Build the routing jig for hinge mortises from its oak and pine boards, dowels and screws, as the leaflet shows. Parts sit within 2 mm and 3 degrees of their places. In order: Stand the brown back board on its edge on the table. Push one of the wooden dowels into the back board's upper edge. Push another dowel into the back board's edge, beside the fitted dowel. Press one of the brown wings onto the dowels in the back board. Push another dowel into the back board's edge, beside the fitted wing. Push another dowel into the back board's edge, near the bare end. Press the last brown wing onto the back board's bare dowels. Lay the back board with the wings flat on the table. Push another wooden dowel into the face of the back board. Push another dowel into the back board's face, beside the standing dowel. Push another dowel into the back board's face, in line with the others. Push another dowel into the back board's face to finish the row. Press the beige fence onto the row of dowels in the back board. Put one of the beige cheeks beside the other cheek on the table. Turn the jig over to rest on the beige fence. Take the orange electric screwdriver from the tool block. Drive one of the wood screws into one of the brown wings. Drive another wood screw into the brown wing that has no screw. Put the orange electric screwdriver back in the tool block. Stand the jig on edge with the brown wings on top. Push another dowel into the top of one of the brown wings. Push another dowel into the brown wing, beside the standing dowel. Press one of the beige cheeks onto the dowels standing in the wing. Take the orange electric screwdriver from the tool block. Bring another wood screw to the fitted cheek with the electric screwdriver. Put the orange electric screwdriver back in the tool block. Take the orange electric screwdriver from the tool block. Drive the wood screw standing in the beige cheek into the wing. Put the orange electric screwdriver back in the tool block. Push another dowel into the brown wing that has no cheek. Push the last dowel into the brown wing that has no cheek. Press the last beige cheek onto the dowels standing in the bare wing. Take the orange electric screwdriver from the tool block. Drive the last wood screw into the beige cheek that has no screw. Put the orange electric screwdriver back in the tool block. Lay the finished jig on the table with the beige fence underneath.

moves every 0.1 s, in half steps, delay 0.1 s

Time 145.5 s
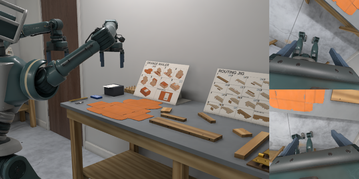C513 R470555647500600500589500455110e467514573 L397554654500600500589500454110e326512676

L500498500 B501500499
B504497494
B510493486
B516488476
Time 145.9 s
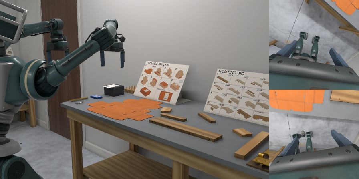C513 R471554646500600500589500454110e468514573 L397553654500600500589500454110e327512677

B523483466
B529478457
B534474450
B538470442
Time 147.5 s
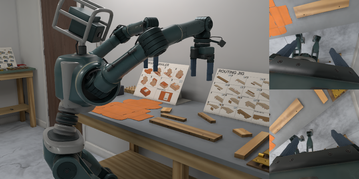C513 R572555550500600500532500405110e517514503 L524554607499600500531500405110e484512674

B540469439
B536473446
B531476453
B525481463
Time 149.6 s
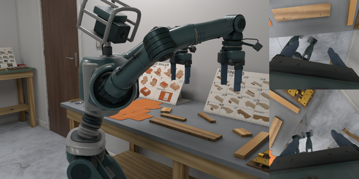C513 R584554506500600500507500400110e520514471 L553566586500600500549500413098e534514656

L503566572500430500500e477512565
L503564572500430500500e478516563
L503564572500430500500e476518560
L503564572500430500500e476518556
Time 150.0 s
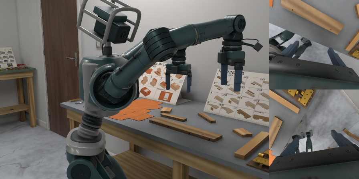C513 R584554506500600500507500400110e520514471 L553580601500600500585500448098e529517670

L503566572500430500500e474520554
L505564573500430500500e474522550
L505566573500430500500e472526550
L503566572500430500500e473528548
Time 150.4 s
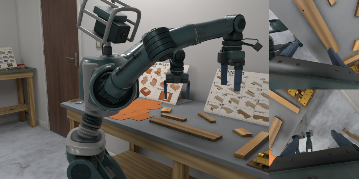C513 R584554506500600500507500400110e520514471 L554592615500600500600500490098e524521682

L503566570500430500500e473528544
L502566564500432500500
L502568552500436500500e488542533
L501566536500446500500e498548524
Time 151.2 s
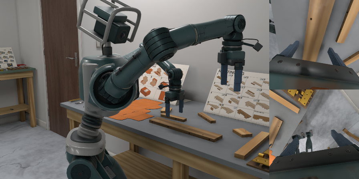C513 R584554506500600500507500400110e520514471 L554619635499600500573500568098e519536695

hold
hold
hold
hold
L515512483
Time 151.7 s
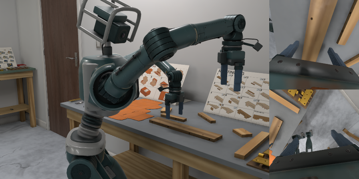C513 R584554506500600500507500400110e520514471 L554621635500600500572500569098e519539696

L528524466502500500500
L531542462
L526552468
L515554483
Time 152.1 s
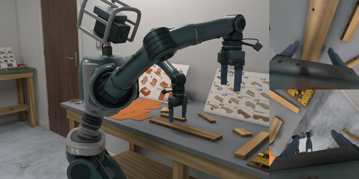C513 R584554506500600500507500400110e520514471 L558625630500600501572500569098e526541690

L506546494
L500528500
hold
hold
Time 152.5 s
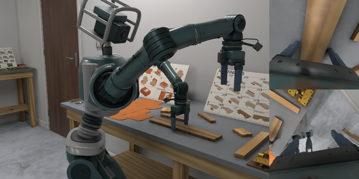C513 R584554506500600500507500400110e520514471 L560635627499600501572500569098e531546686

L500500500500500500460
L500500500500500500460
L500500500500500500460
L500500500500502500460
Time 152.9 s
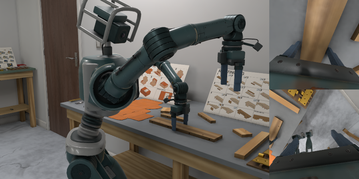C513 R584554506500600500507500400110e520514471 L560636627500600501572500569089e531546686

L500500500500500500460
L500500500500500500490
L500500500500500500490
L500500500500500500490
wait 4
R496508522508506497460e499512490 L500476500
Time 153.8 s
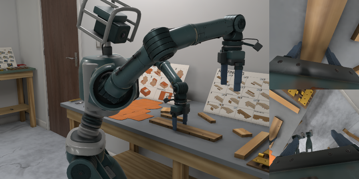C513 R584554506500600500507500400110e520514471 L560636627500600501572500569076e531546686

R493514546517512491460e499524480 L500452498498500500500
R487522567525518488460 L503432488490496505500
R484526585533524486460 L504424476481490511500
R483530597537526487460 L511424451473486514500e494484502
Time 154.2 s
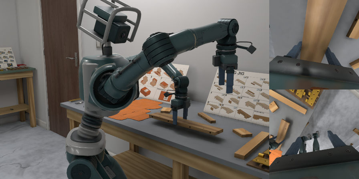C513 R583558517507599513497513401083e519518467 L560626626497600496571505571076e529542688

R483530603541528489461 L519426427471486516500e511488485
R483532605543528489500 L524432413469486518500e524496472
R483532603545526491500 L526438410469486520500
R485532603545524493500e499518490 L527440408471486520500
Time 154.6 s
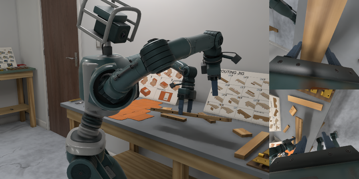C513 R579564538520590538480541411047e517522463 L565611611486596475561529574076e530540686

R493534598545524493500e506512498 L527438408471486520500
R503536578540520495500e512512501 L524438409471486520500
R508536561532514496500 L526438412471488520500
R513534543520508499500 L524444417475490520500
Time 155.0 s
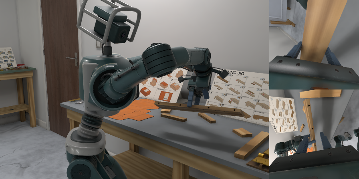C513 R578571557530575558469566431040e518525462 L570598591475585454547553571076e537542677

R514528531512504499500 L521450427477490518500
R509516517 L516458443481492515500
L513468457485494511500
R498502500 L508480474491496507500
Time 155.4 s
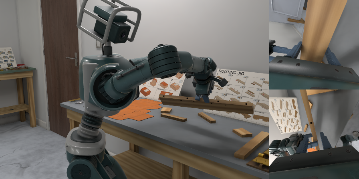C513 R580576562532571563468571437040e522526464 L575589577468573440535568565076e543545668

hold
R500500500
hold
hold
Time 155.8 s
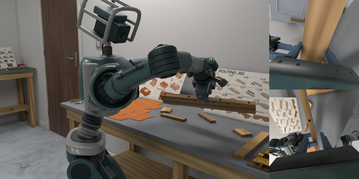C513 R580576562532571563468571437040e522526464 L575587575467571438532570563076e544546666

hold
R511516517500500502500
R522530534502500502500
R523538540502498502500
R518536533 L500498500
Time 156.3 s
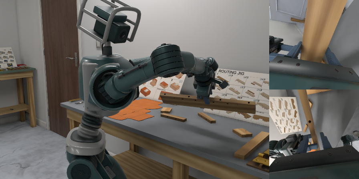C513 R582579565532571563467571437040e526526468 L575587575467571438532570564076e544546666

R511520519500500500500
R504506506
hold
R498500500500500500460
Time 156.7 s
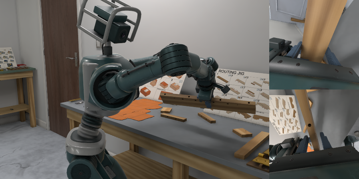C513 R584584570531571564467571437040e531526472 L575587575467571438532570563076e544546666

hold
hold
hold
hold
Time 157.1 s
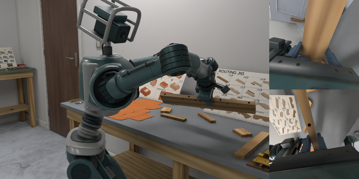C513 R584584570531571564467571437022e531526472 L575587575467571438532570563076e544546666

hold
L500498500500500498500
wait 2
R500500500 L500500500500500500522
hold
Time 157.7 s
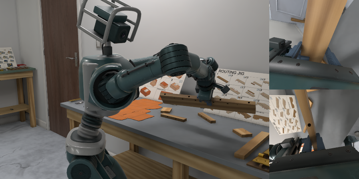C513 R584584570531570564467571438016e531526472 L575587575467571438532570563076e544546666

hold
hold
hold
hold
L503490510
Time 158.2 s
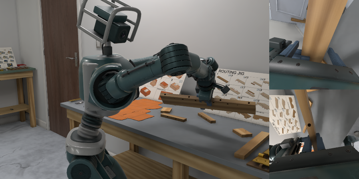C513 R584584570531571563467570437016e531526472 L575587575467571438532570563098e544546666

L512470527
L521452542502498500500
L527440550506496500500
R498504506498502504500 L524430554514490503460
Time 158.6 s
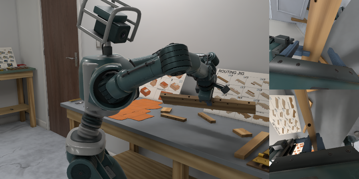C513 R584584570531571563467570437016e531526472 L578580581468572438532570564098e543544668

R491518515491508509500e512472533 L518418555522484506460
R484532527485512519500e524466556 L510410557526480506460e478428496
R477546539478516527500e539474573 L502408560528478506460
R473554546474520530500e548478592 L495424572528476506464
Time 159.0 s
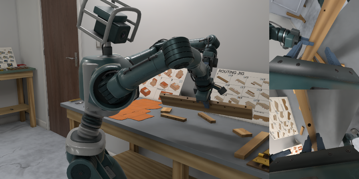C513 R582589574527579555456561434016e534521479 L582563593472580446521560578072e539532668

R470562552470524532500 L493450594528474504500
R470562554468526532500 L490474612528474504500
R468562554466528530500 L490492618526476502500
R471562546466526526500 L490504616526476502500
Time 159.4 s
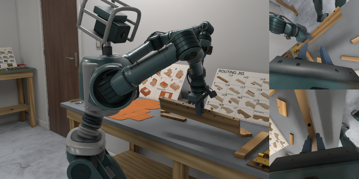C513 R576603585515594530433532433016e544517502 L580553614479588458503543590040e531523674

R476568534466526524500 L490514616526474502500
R484564521471524520500 L490532610526472500500
R489552509477518514500 L493558596524472498500e459508547
R494544502485512509500 L495582578524472498500
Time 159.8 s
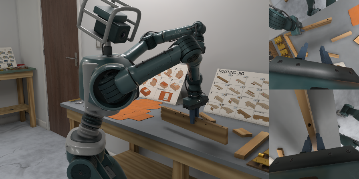C513 R572615591503600507419507442016e550522526 L578556635484594470487528595040e522522685

R498542498e506520526 L498594558524472496500
R500534498 L499606548524472496500
R500514500500500500500 L499608544522472496500
L499604542521472493500
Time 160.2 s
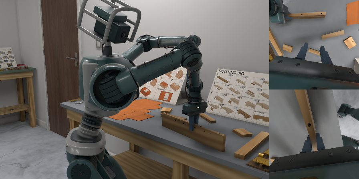C513 R571624591499600501416500446016e551527532 L577576648491598484468512594040e516526693

L499596538519474493500
L500582530517478493500
L500564524513482493500e498510506
L501540516508488495500
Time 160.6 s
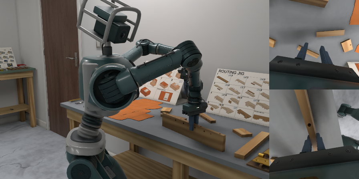C513 R571624591499600501416500446016e551527532 L577598657498600498449501586040e514532697

L499518508
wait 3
R500506498
R500508498
R500510498
hold
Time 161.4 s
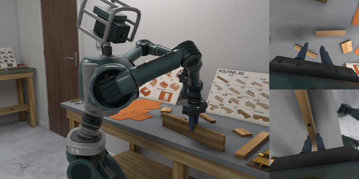C513 R571624591499600501416500446016e551527532 L576601658500600501446499584040e514533697

hold
R500510498498500500522
hold
hold
hold
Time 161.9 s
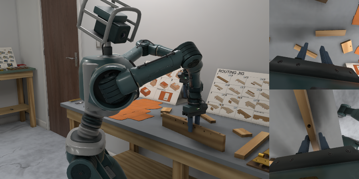C513 R571626591498600501416499446031e552528533 L577602658500600501446499584040e514533697

hold
hold
R500490500
R500472500
R500458500
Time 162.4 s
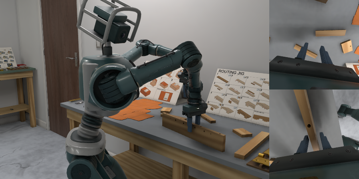C513 R571625591499600500416499446038e551527533 L577602658500600501446499584040e514533697

R500452500
R500452500
R500458500
R500472500
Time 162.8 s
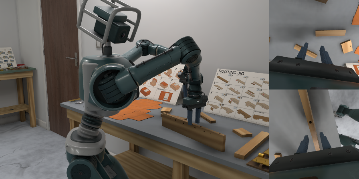C513 R571615591499600500416500446038e550523530 L577601658500600501446499584040e514533697

R500488500
hold
hold
R500500500 L500498500
R500490500e498486502 L500490500e500490500
